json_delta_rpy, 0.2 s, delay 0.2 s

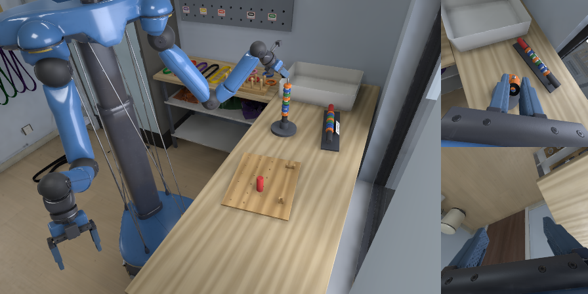R 548 -417 241, 35 -15 -93, 3 99 -15, 94. L 340 707 351, 13 70 -70, 98 -18 0, 21. Base. Camera 1205 -366 1003, -62 47 -63, 64 77 -6

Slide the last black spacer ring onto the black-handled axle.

{"left": {"position": {"x": 2.1, "y": 11.5, "z": -3.0}, "grip": 0.00}}
